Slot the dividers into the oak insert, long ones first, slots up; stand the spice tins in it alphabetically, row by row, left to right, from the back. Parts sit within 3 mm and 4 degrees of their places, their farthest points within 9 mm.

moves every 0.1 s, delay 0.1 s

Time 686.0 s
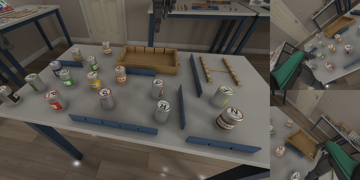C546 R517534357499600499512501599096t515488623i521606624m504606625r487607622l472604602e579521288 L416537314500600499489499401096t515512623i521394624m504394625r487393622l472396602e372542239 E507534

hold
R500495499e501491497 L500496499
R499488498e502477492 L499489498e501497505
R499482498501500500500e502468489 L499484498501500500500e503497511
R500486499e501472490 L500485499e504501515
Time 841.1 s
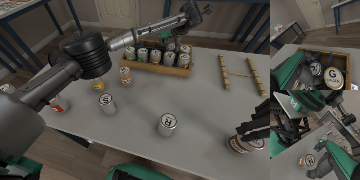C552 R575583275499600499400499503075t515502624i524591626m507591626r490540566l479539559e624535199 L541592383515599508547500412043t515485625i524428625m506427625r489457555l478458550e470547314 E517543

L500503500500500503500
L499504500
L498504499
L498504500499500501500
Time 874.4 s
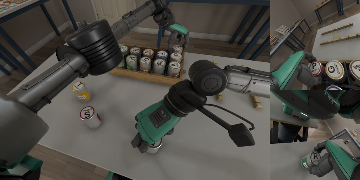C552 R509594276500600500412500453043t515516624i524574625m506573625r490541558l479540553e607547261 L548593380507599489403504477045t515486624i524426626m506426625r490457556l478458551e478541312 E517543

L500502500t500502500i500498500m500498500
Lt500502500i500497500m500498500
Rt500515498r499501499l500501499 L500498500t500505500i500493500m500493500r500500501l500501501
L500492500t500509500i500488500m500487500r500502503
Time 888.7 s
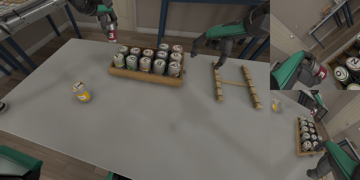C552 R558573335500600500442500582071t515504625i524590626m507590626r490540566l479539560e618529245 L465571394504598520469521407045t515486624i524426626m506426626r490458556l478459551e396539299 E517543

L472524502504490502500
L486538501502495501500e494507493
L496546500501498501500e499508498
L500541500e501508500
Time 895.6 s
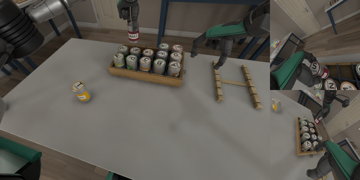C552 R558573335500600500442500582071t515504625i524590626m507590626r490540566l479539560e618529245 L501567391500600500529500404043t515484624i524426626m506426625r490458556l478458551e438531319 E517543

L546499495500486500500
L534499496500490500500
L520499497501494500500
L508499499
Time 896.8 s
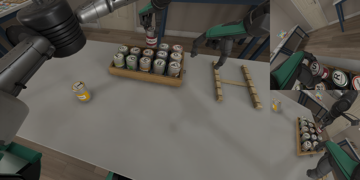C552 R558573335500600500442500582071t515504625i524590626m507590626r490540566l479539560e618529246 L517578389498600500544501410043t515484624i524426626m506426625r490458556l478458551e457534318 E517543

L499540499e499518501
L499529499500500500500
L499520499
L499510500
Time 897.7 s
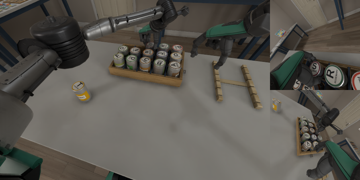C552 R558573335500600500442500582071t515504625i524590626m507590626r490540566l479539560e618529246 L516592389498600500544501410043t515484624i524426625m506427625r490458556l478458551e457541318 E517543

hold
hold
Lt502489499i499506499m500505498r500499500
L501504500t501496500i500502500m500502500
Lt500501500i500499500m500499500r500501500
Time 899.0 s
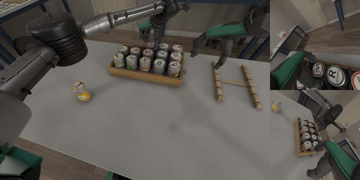C552 R557573335500600500442500582071t515504625i524590626m507590626r490540566l479539560e618529245 L515585388498600501542501409073t514498624i524409626m506410625r490460561l478460555e453538319 E517543

L471491477501513497500r500500502l501501503e440497499
L464497471501516496500r500500502e431500493
L461499468501518496500r500500502e431502486
L461500468500519496500r500500502l500500502e433503479
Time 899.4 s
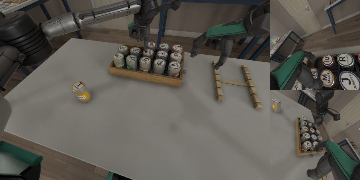C552 R558573335500600500442500582071t515504625i524590626m507590626r490540566l479539560e618529245 L502582377504600503521502402075t514498624i524408626m506409625r490460564l479461558e426538316 E517543

L461500468499519496500r500500502e435502472
L461501468499519495500r500500502e439501466
L461501468499519495500
L461500468499519495500
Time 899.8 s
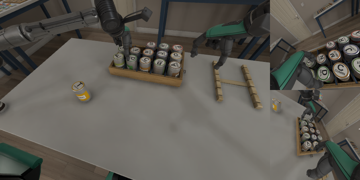C552 R558573335500600500442500582071t515504625i524590626m507590626r490540566l479539560e618529245 L485582364511599501494502400075t514498624i524408626m506409625r490460566l478461559e400538302 E517543

L461500469498519496500
L461500469498519496500
L462500469498519496500
L461501469498518496500
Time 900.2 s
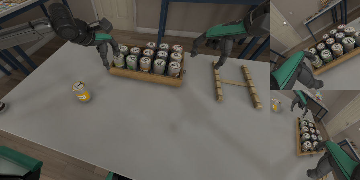C552 R558573335500600500442500582071t515504625i524590626m507590626r490540566l479539560e618529245 L469582350516599496467501406075t514498624i524408626m506409625r490460566l478461559e382537281 E517543

L461501470497518495500
L461501470497519495500
L462501471497519496500
L463501472497518497500e492498459
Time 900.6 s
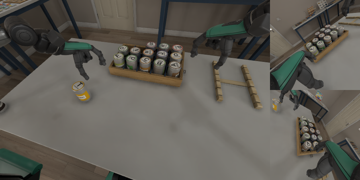C552 R558573335500600500442500582071t515504625i524590626m507590626r490540566l479539560e618529246 L453583337520597487443501418075t514498624i524408626m506409625r490460566l478461559e375533259 E517543

L465501473497517497500e496502466
L472501478497514497500
L480501485497510498500
L490500494
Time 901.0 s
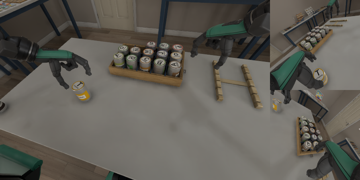C552 R557572335500600500442500582071t515504625i524590626m507590626r490540566l479539560e618529245 L442582327520596480428501431075t514498624i524408626m506409625r490460566l478461559e374533248 E517543

L496501498499502500500
hold
L500500500
Lt501497500i500502500m500503500
L500505500t501495500i500504500m500505500
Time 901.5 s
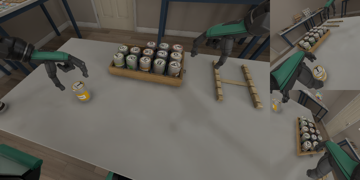C552 R557572335500600500442500582071t515504625i524590626m507590626r490540566l479539560e618529245 L441583327520596479427500432075t514498624i524408626m506409625r490460566l478461559e373533248 E517543

L500512500m500505500
L500519501t500495500i500504500m500505500
L499523501t500495500i500504500m500505500
L499520500t500495500i500504500m500505500
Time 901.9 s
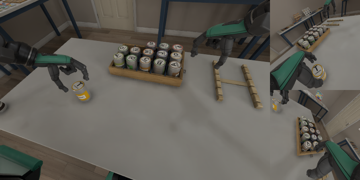C552 R557572335500600500442500582071t515504625i524590626m507590626r490540566l479539560e618529245 L441589327520596479427500432063t515492624i524413626m506415625r490460566l478461559e373533249 E517543

L500514500t500496500i500504500m500505500
L501507500t500496500i500504500m500505500
Lt500496500i500505500m500505500
L500500499t500496500i500505500m500505500
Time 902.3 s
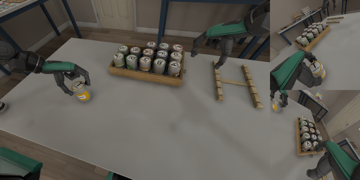C552 R557572335500600500442500582071t515504625i524590626m507590626r490540566l479539560e618529245 L440594327520596479427500432052t515487624i524418626m506422626r490460566l478461559e374533249 E517543

Lt500496500i500505500m500505500
Lt500496500i500505500m500501500
L500500500t500501500i500506500
L500498500i500506500
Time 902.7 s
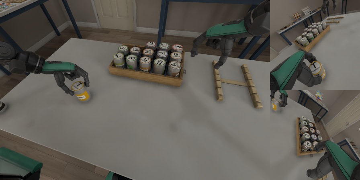C552 R557572335500600500442500582071t515504625i524590626m507590626r490540566l479539560e618529245 L440594327520596479427500432046t515485625i524424626m506424626r490460566l478461559e374533249 E517543

L500491500t500495499i499502499m500504499r500500499
L502482502500499500500t501487498i499503499m500506498r500500497l501499498
L509473509500494500500t501482498i499505499m500508498
L516468518500490500500t501484498m500507498r500500497l501499497
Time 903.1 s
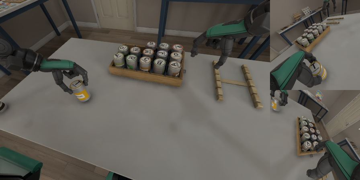C552 R557572335500600500442500582071t515504625i524590626m507590626r490540566l479539560e618529245 L441589328520596479428500431044t515485624i524425625m506426625r490460564l479461558e374533250 E517543

L524470526500485500500i499507499m500508498r500500497
L529474532500482500500i499508499r500500497l500500498
L531477534500481500500r500500497l500500498
L531478534500480499500
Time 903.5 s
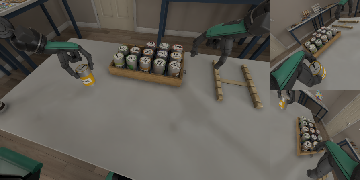C552 R557572335500600500442500582071t515504625i524590626m507590626r490540566l479539560e618529245 L452577340524596484445500416043t515484624i524426626m506426625r490460561l479460555e375533263 E517543

L531478533501480499500r500499497l500499498
L531479533501480500500
L531485534500480500500r500499498l500499498e521503546
L532492534500480500500e525501545
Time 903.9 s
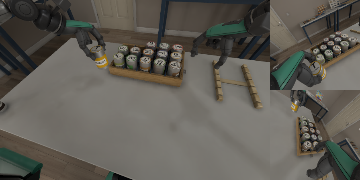C552 R557572335500600500442500582071t515504625i524590626m507590626r490540566l479539560e618529245 L465568354528596492471500404043t515484624i524426626m506426625r490459558l479459553e382535281 E517543

L532496534501480500500r499499498l500499498e530500544
L531499534501479500500e533501542
L531499534501479500500
L532500533500480501500r500498499
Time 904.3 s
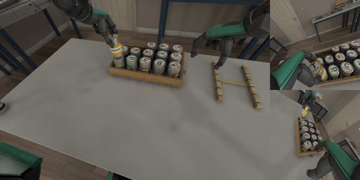C552 R558573335500600500442500582071t515504625i524590626m507590626r490540566l479539560e618529246 L479567369530596500501500400043t515484624i524426626m506426625r490458556l478458551e396536299 E517543

L532500533500480501500
L531500534501480501500
L531500533501481500500
L529500531500482500500e550494522
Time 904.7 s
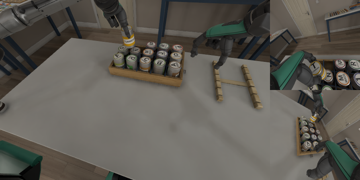C552 R557572335500600500442500582071t515504625i524590626m507590626r490540566l479539560e618529245 L492567384528596509529500404043t515484624i524426626m506426625r490457555l478458551e416535313 E517543

L523500524500485501500
L515500517501490501500
L507500509501495500500
hold
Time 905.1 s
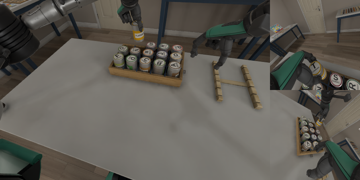C552 R557573335500600500442500582071t515504625i524590626m507590626r490540566l479539560e618529245 L501567393525596514546500411043t515484624i524426626m506426625r490457555l478458551e430534317 E517543

hold
hold
L500500500499500503500
L501502501497500506500
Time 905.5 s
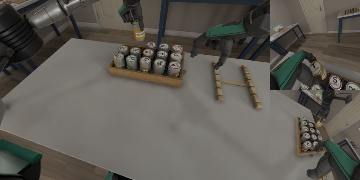C552 R558573335500600500442500582071t515504625i524590626m507590626r490540566l479539560e618529246 L501567394525596514547501412043t515484624i524426626m506426625r490457555l478458551e431534317 E517543

L501509501497500507500
L500518500498500506500
L499533500
L500543500499499501500e501515500
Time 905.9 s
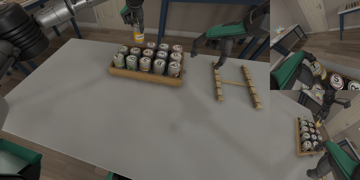C552 R558573335500600500442500582071t515504625i524590626m507590626r490540566l479539560e618529246 L501573394516598511547502412043t515484624i524426626m506426625r490457555l478458551e434536318 E517543

L500543499e500515500
L500534499500500500500e499513499
L500524499e499510499
L500515500
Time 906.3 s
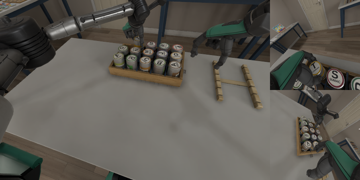C552 R557573335500600500442500582071t515504625i524590626m507590626r490540566l479539560e618529245 L501590394516598510547501412043t515484624i524426626m506426625r490457555l478458551e434541318 E517543

L500508499
hold
hold
L500500500
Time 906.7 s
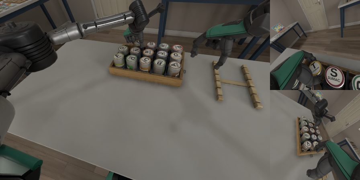C552 R558573335500600500442500582071t515504625i524590626m507590626r490540566l479539560e618529246 L501593394516598510547501412044t515484624i524426626m506426625r490457555l478458551e434542318 E517543

Lt500489499i500505499m500506499
L500501500t500496500i500502500m500502500
Lt500501500i500499500m500499500
Lt500501500i500498500m500499500
Lt500501500i500498500m500498500
L500501500t500502500i500498500m500498500
L500499500t500505500i500493500m500493500r500501501l500501501
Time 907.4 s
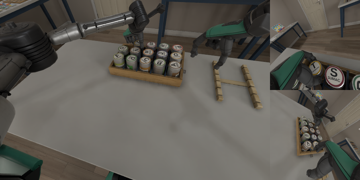C552 R557573335500600500442500582071t515504625i524590626m507590626r490540566l479539560e618529245 L501593394516598510547501412048t515486625i524423626m506423625r490457555l478458551e434542318 E517543

L500491500t500510500i500489500m500489500r500501502
L500482500t500511500i499487500m500487500r500501505l501502505
L499476499t500507500r500501504l501501503
L496475497r500502507l500501503
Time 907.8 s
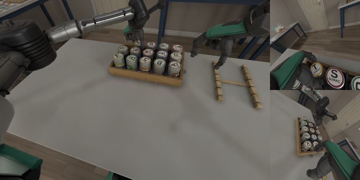C552 R557573335500600500442500582071t515504625i524590626m507590626r490540566l479539560e618529245 L501587394516598510547501412073t515497625i524410626m506410626r490458560l478460555e434540318 E517543

L489482494500498500500r500501505l500501504
L480492490499496501500r500501505
L468498483499493501500r500500502l501500503e471496492
L458500477499491501500r500500501
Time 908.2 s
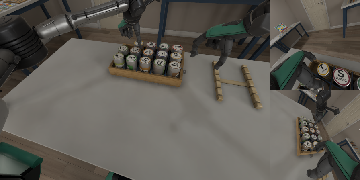C552 R557573335500600500442500582071t515504625i524590626m507590626r490540566l479539560e618529245 L493582389515598510552501415074t515498625i523409626m506409625r490460566l478461559e426538316 E517543

L451500474499490501500
L449500473498490502500
L449500472498490502500
L450501472498490502500
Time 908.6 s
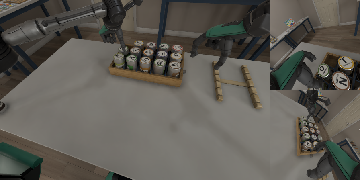C552 R558573335500600500442500582071t515504625i524590626m507590626r490540566l479539560e618529246 L472582378511599511564502423074t515498625i523408626m506409625r490460566l479461559e409538309 E517543

L449501473498490501500e465496475
L449500473498489501500
L449500472498489501500
L449501472497490502500
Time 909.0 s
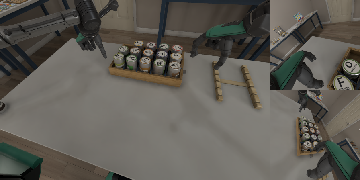C552 R558573335500600500442500582071t515504625i524590626m507590626r490540566l479539560e618529246 L450583367508599511575501434074t515498625i523408626m506409625r490460566l479461559e394537297 E517543

L449501473497490502500
L449500473498489501500
L449500473498489501500
L449501473498490501500
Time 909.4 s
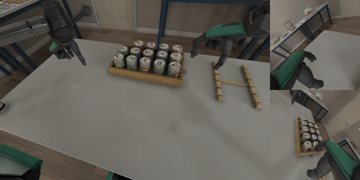C552 R558573335500600500442500582071t515504625i524590626m507590626r490540566l479539560e618529246 L428583355505599509584501446074t515498625i523408626m506409625r490460566l479461559e382536281 E517543

L449501473498490501500
L449500473498490501500
L450500473497490501500e487499458
L450500473497489501500e491499459
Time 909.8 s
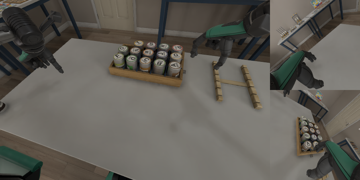C552 R558573335500600500442500582071t515504625i524590626m507590626r490540566l479539560e618529246 L406583344502600507591501459074t515498625i523408626m506409625r490460566l479461559e375534262 E517543

L450501473498489501500e494497459
L450501473498490501500e496497459
L450500474498490501500
L449500474498490501500
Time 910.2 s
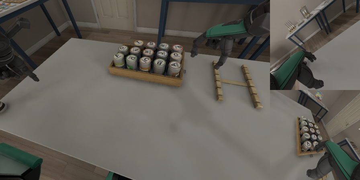C552 R558573335500600500442500582071t515504625i524590626m507590626r490540566l479539560e618529246 L385583332501600505596500473074t515498625i523408626m506409625r490460566l479461559e373534245 E517543

L449501473498489501500
L450500473498490501500
L451500474498490501500
L453500476498490500500e504501479
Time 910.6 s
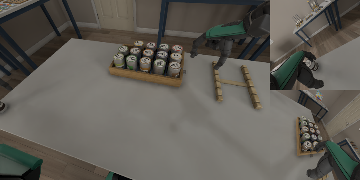C552 R558573335500600500442500582071t515504625i524590626m507590626r490540566l479539560e618529246 L363584321500600502599501488074t515498625i523408626m506409625r490460566l479461559e375532232 E517543

L463500480499492500500
L475500486499495500500
L487499493
L496499498500499501500
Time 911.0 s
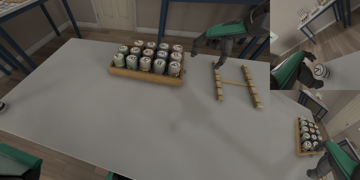C552 R558572335500600500442500582071t515504625i524590626m507590626r490540566l479539560e618529245 L351583314500600500600500496074t515498625i523408626m506409625r490460566l479461559e376532227 E517543

L500500500
hold
hold
hold
L500505500t500496500i500503500m500505500
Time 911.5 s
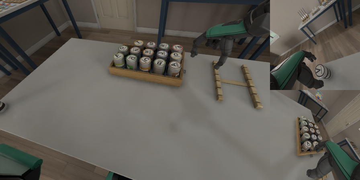C552 R558572335500600500442500582071t515504625i524590626m507590626r490540566l479539560e618529245 L351583314499600500600501497074t515498625i523408626m506409625r490460566l479461559e376532227 E517543

L500511500
L500518500t500496500i500503500m500505500
L500521499t500496500i500503500m500505500
L500519499t500496500i500503500m500505500
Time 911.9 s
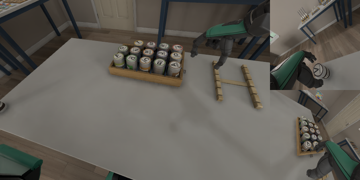C552 R558572335500600500442500582071t515504625i524590626m507590626r490540566l479539560e618529245 L351589314499600500600501497066t515494625i523412626m506414625r490460566l479461559e376532228 E517543

L499514500t500496500i500503500m500505500
L500507500t500496500i501503500m500505500
Lt500496500i501504500m500505500
Lt500496500m500505500
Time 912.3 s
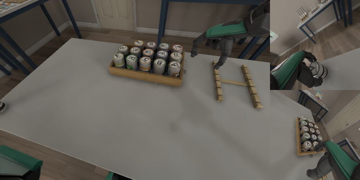C552 R558572335500600500442500582071t515504625i524590626m507590626r490540566l479539560e618529245 L351594314499600500600501497056t515489625i524416626m506421626r490460566l479461559e376532228 E517543

Lt500496500i500504500m500505500
Lt500496500i500505500m500505500
Lt500496500i500505500m500506500
Lt500501500i500506500m500500499
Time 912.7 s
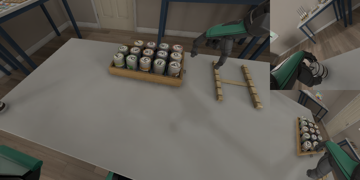C552 R558572335500600500442500582071t515504625i524590626m507590626r490540566l479539560e618529245 L351594314499600500600501497048t515486625i524421626m506426626r490460566l479461559e376532228 E517543

Li500506500
Li500506500
Lt500498500i500502500m500501500
L500498500t500491499i499503499m500503500r500500499
